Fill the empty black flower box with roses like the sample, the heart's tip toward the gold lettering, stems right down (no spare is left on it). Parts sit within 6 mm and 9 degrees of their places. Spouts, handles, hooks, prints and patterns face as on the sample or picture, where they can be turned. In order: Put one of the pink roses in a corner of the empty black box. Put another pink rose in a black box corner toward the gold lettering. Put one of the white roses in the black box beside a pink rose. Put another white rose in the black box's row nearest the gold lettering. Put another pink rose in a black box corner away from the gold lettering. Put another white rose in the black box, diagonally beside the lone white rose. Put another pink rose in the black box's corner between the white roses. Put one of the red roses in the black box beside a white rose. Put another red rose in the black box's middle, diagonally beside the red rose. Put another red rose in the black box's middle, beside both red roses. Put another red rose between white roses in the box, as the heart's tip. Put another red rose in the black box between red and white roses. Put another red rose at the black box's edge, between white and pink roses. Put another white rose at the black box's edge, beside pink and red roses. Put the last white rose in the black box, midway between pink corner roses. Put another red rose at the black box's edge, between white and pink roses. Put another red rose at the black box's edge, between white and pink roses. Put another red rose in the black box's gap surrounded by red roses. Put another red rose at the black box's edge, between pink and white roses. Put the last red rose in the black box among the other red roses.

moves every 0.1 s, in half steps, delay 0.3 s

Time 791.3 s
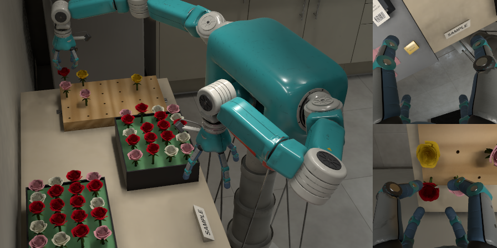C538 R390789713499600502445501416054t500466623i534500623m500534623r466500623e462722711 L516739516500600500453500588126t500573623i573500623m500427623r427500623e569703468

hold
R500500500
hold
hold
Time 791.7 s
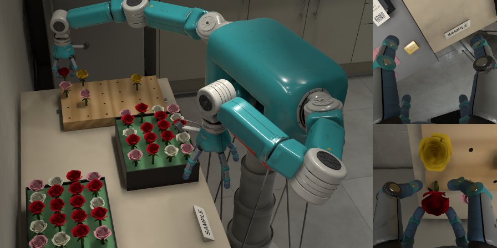C538 R388798715498600503445501416054t500466623i534500623m500534623r466500623e460728707 L517739516500600500453500588126t500573623i573500623m500427623r427500623e569703468

R501506502t500505500i495500500m500494500r505500500
R500514500
R502518499t500505500i495500500r505500500
R501516502t500505500i495500500m500494500r506500500
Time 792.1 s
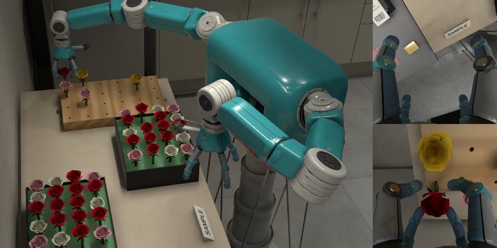C538 R388799715498600503445502416054t500466623i534500623m500534623r466500623e459729707 L516739516500600500453500588126t500573623i573500623m500427623r427500623e569703468

R501514502t500505500i495500500m500494500r505500500
R502512499t500505500i495500500m500494500r505500500
R502510499t500505500i495500500m500494500r506500500
R500508500t500505500i495500500m500494500r506500500
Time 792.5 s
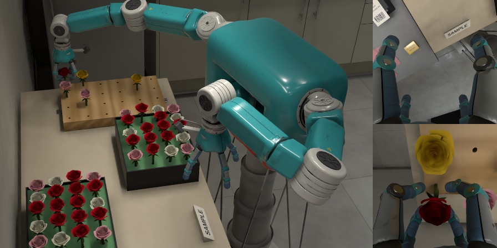C538 R388803715498600503445502416042t500472623i529500623m500528623r472500623e459731706 L516739516500600500453500588126t500573623i573500623m500427623r427500623e569703468

R501506502t500505500i495500500m500494500r506500500
R501504502t500505500i495500500m500494500r506500500
R501504502t500505500i495500500m500494500r506500500
Rt500505500i495500500m500494500r506500500
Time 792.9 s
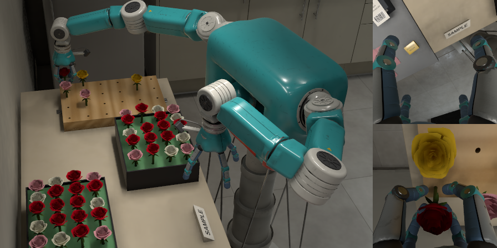C538 R388806715498600503445502416029t500478623i523500623m500521624r478500623e458733705 L517739516500600500453500588126t500573623i573500623m500427623r427500623e569703468

R502502499t500505500i495500500m500494500r506500500
Rt500505500i495500500m500494500r506500500
R503500501t500505500i495500500m500493499r506500499
R501500502t500505500i495500500m500493499r506500499
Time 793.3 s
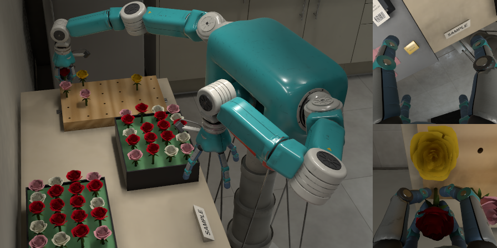C538 R388807715498600503445501416017t500484623i518500623m500515624r484500624e458734704 L517739516500600500453500588126t500573623i573500623m500427623r427500623e569703468

Rt500505500i494500500m500493500r506500500
Rt500505500i494500500m500499499r501500500
Rt500500499i494500499r500500499
R503496501t500500499i494500500
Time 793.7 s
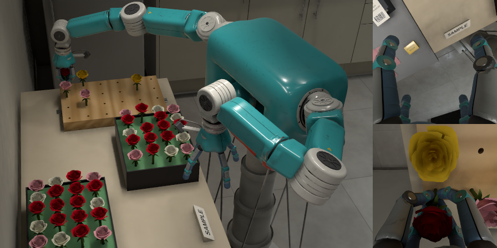C538 R388808715498600503445501416005t500490623i513500623m500509624r490500624e458734704 L517739516500600500453500588126t500573623i573500623m500427623r427500623e569703468

R502482499t500505498i496500498m500492497r507500497
R504462498t500510496i491500495m500486494r514500494
R509432495t500512494i488500491m500483491r517500491e509448529
R515408490
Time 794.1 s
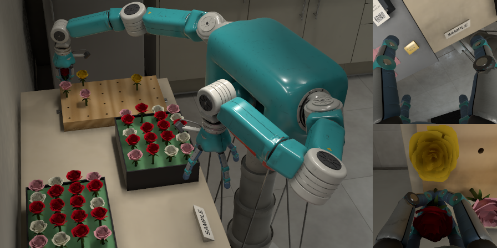C538 R388807715498600503445502416005t500491624i508500624m500509624r490500624e458734704 L517739516500600500453500588126t500573623i573500623m500427623r427500623e569703468

R525400479
R535402468i488500493
R547412456t500511494i487500493m499483490r516500491
R557424446t500512493i486500492m499481489r518500490
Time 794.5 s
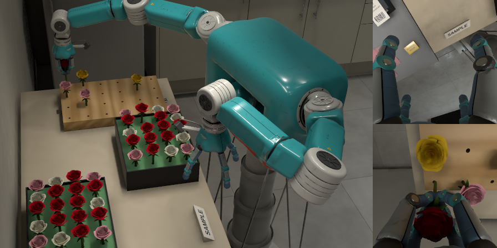C538 R389794713498600503445502416002t500493624i507500623m500508624r492500624e461724710 L516739516500600500453500588126t500573623i573500623m500427623r427500623e569703468

R564436438t500514492i484500490m499480487r519500488
R569448431499498498500i483500489m499479487r520500488
R575464428m499479487
R576472427499500498500m499479487r520500487
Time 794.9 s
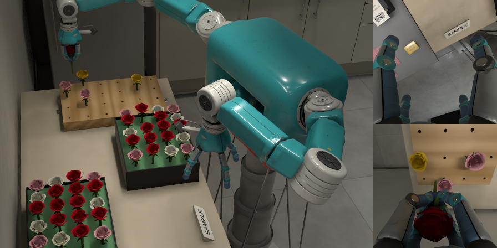C538 R399776704498600504445502417001t500493624i507500623m500508624r492500624e470711719 L517739516501600500453500588126t500573623i573500623m500427623r427500623e569703468

R578480426
R579486423
R579492423
R578496426
